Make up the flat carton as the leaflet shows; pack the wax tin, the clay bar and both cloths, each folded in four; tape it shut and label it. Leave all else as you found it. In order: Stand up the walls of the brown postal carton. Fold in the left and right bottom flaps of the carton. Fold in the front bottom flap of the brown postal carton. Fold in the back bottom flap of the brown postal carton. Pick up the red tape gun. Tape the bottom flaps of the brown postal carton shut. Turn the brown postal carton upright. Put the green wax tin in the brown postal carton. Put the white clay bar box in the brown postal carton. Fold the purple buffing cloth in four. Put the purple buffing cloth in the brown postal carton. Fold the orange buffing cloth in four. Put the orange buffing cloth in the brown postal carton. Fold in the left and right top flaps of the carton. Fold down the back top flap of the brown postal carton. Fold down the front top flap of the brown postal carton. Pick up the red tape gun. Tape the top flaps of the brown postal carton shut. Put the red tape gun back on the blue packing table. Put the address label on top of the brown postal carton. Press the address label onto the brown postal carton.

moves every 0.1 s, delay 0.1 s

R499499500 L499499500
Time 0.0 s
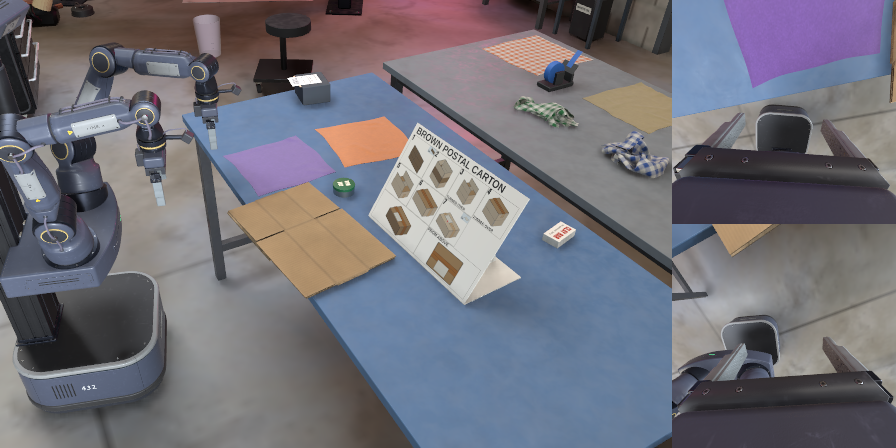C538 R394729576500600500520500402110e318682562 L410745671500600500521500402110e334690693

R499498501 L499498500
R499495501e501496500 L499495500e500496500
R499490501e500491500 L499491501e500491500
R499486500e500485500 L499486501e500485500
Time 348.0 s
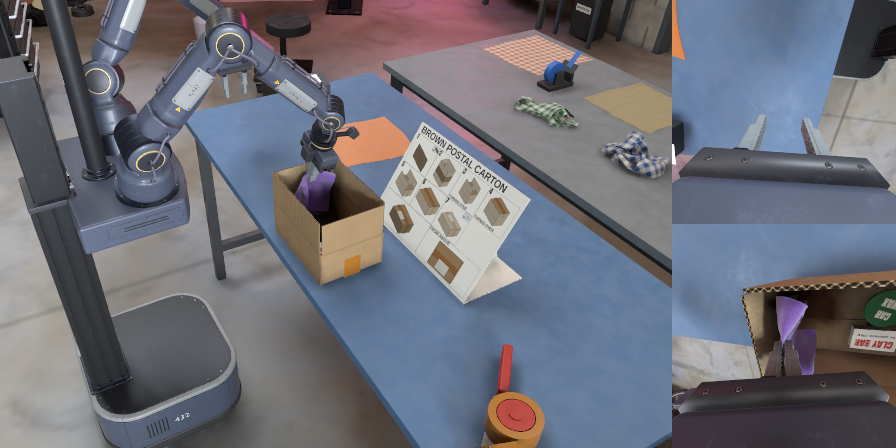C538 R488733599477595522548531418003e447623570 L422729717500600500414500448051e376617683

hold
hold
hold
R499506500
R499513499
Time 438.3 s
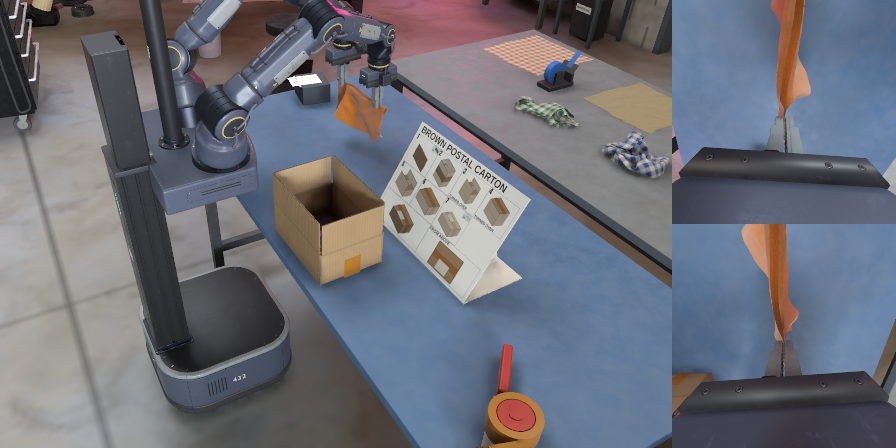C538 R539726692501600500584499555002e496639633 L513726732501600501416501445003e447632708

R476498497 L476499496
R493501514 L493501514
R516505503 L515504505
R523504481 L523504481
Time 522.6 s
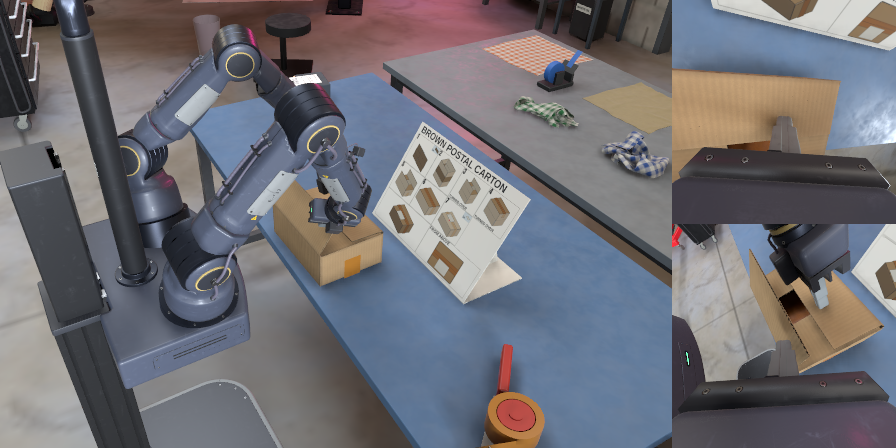C538 R498729545471574561596524516000e494620471 L511744570521596480548472417000e452629559

R508506505
R508507505
R508508505
R508508505
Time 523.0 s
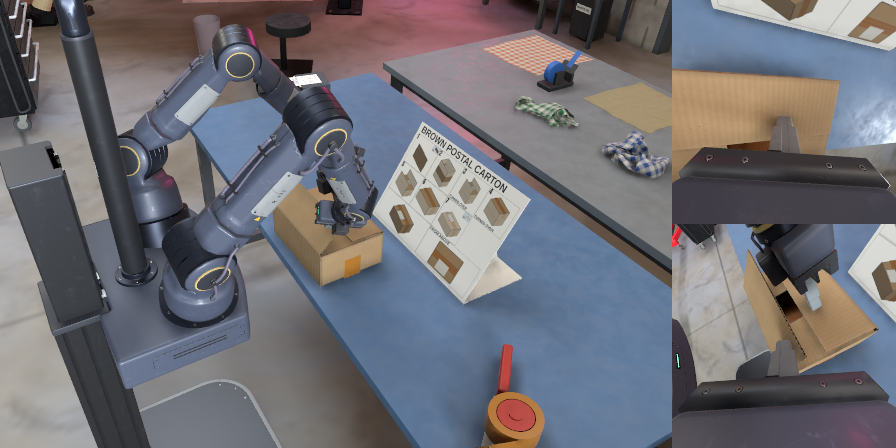C538 R501732547471574561596524516000e497623473 L511744570521596480548472417000e452629559

R507509505
R507511505
R506512505
R506513504
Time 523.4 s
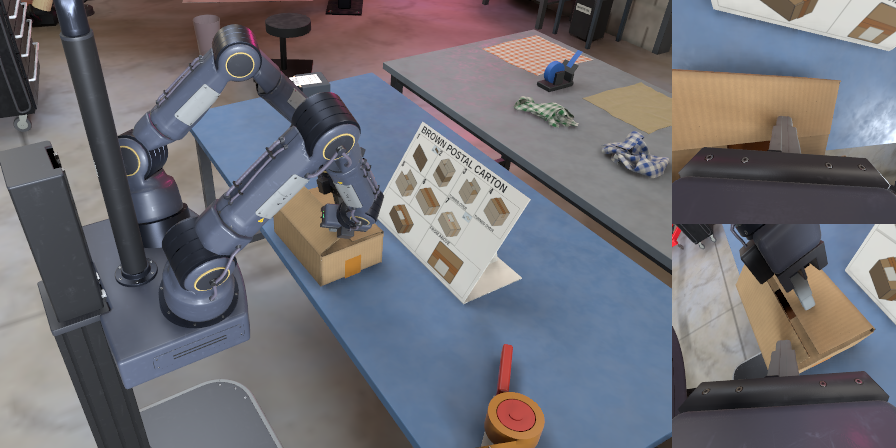C538 R504736548471574561596525516000e501627476 L511744570522596480548472417000e452629559

R505515504
R504516503
R502511502
hold
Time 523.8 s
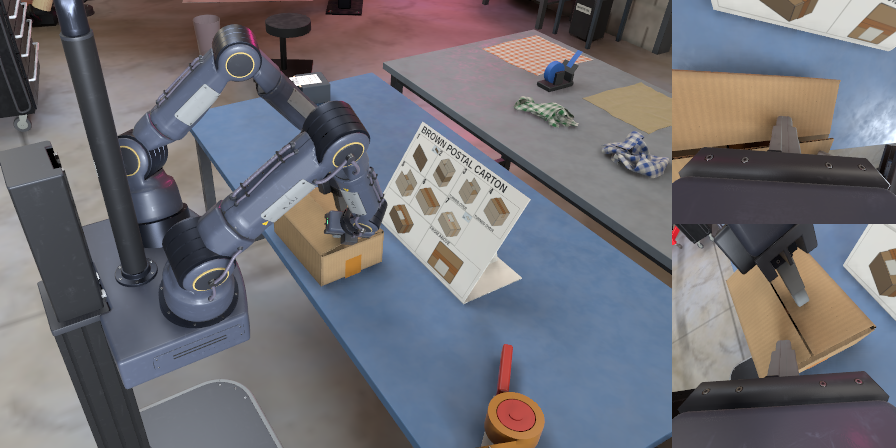C538 R506742550471574561596525516000e505631478 L511744570522596480548472417000e452629559

hold
hold
R499493500 L498495500
R498487499e490489500 L499489500
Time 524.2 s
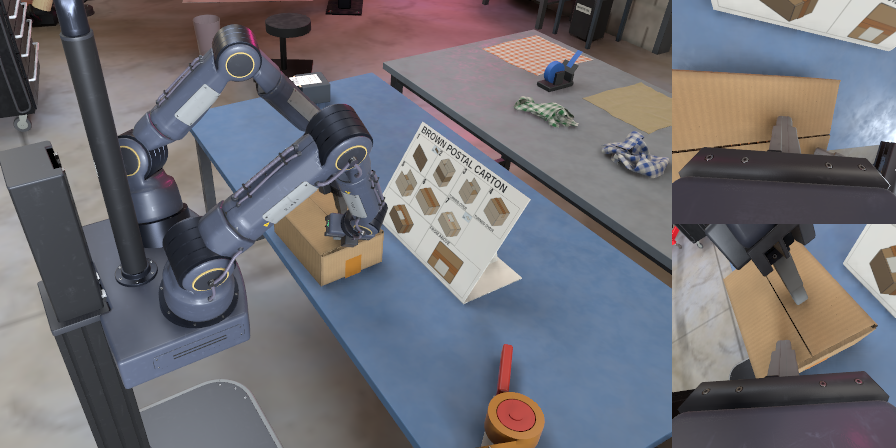C538 R506743550471574561596525516000e506632478 L511744570522596480548472417000e452629559

R495483498 L500486501
R494484497 L502486502
R492484496 L504486503e499497495
R490486495 L505486504e500499495
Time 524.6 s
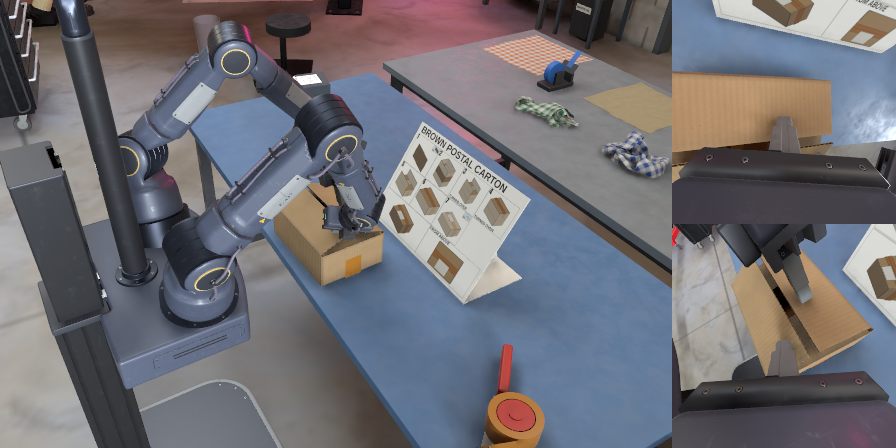C538 R505736549472574561596524516000e501627477 L512739570521596480548472417000e450626558

R488486494 L506487505
R489487493 L507487505
R495484490 L505481505
R503481486 L502474504
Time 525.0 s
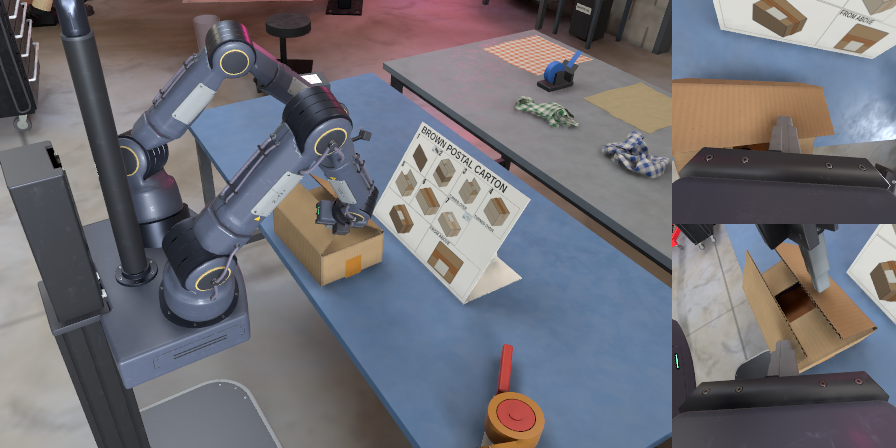C538 R501731546472574561596524516000e497622473 L515733572521596480548472417000e450626556

R506478484 L501469504
R507479485 L500471504
R504487491 L499481503
hold
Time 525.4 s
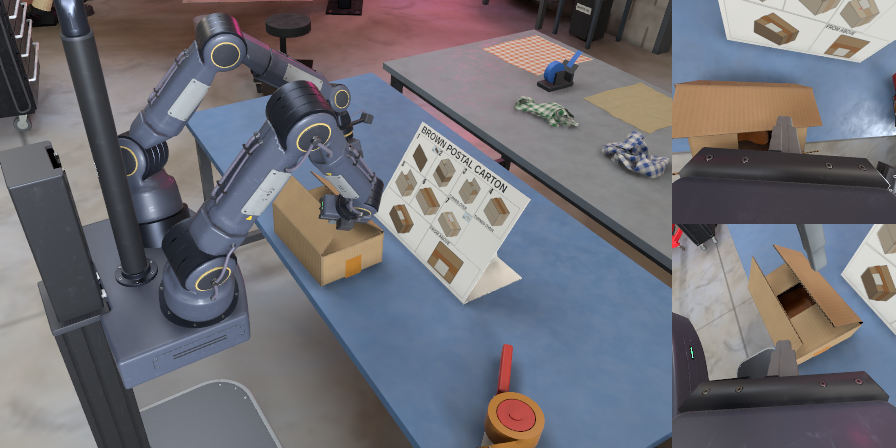C538 R504723540472574561596524515000e491617468 L515722574521596480548472417000e445622556

R499500500
hold
hold
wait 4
R512501487496502499510 L503489500500506496508
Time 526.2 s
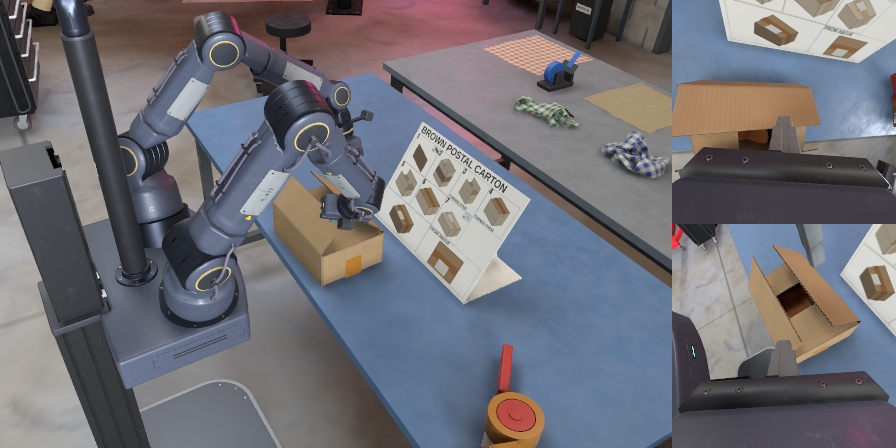C538 R504722540472574561596524516000e490617467 L515721574521596480548472417000e445621556

R525503474492504498513 L508478500501511492513
R532503468490505497500 L510472500501514490500
R531504468490505497519 L510472499501514491519
R532504467490505497500e499499504 L510472500501514491500e492495508
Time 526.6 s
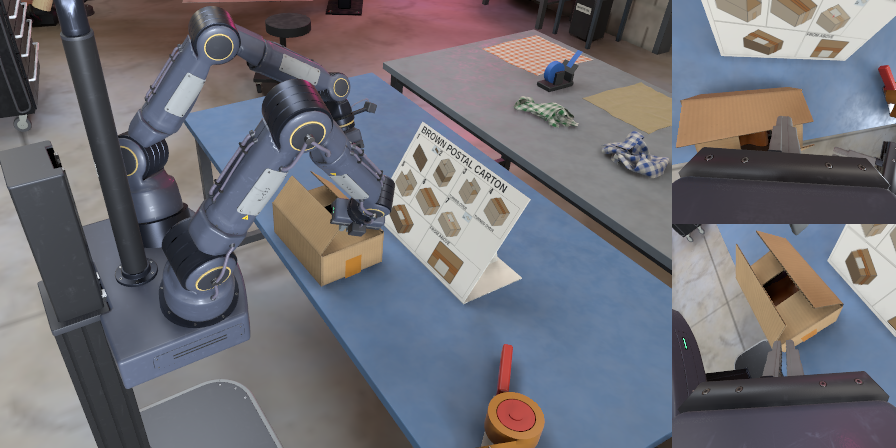C538 R512724531476580555597523509013e489616466 L518714574527594478535469411000e441619559

R532504467490504497506 L510473500501514491510e493496508
R531504468490504497500 L510473499500514490500e493497510
R532504467490505497506 L510472499500514490506
R531504468490505497500 L510472499500514490500
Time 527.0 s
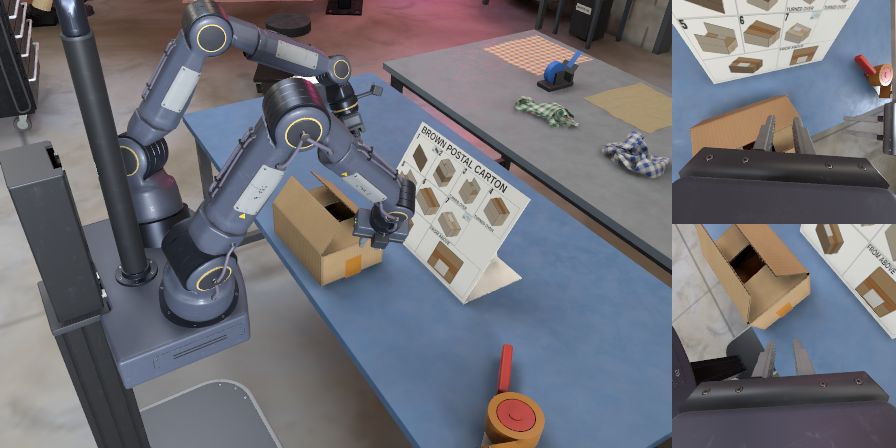C538 R526725518482588545598520500025e489616467 L523703574534590473512467406025e437616562

R532504467489505497507 L509472499501514491507
R532504467489505497500 L510472499501514490500
R532503467490505497506 L510472499500515490506
R530503468490505497500 L509472499500514491500
